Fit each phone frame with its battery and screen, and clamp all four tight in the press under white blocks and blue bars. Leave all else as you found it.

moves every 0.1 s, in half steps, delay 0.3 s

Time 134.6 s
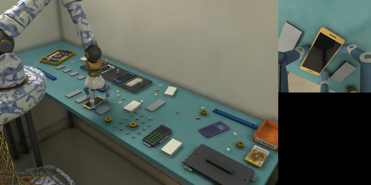C531 R450679517500600500581500441072t500455646i538522647m463522647e412550543

Rt500507499i494495499m504496499
hold
Rt500506499i496495499m503495499
Rt500505499i497495499
Ri498496499m501496499
Rt500504499i499496500m500497500
R500494500i498498500m502498500
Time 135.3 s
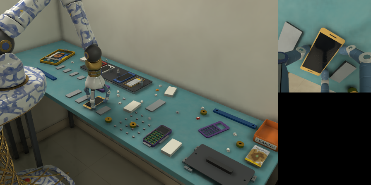C531 R450680517500600500581500441068t500457647i535521646m465522646e412550543

R500484500
R500472500
R503458501i499498500m502498500
R510436511t500504500m501498500
R522420523498502501500
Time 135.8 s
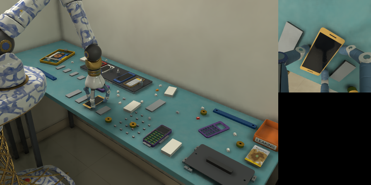C531 R450678518500600500581501441068t500456647i535522646m465522646e411549543

R541428544498504501500e459490520
R559446563e479514530
R570472577500504500500e500532533
R575490582e517544530
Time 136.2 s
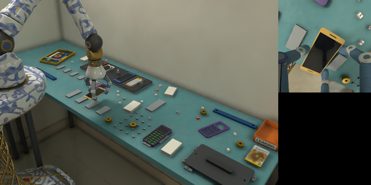C531 R453663521500600500580500441069t500456647i535522647m464522646e401542544

R576498583500502500500e526552527
R575500582502502499500e531554523
R577502583502504499500
R576504583502504499500
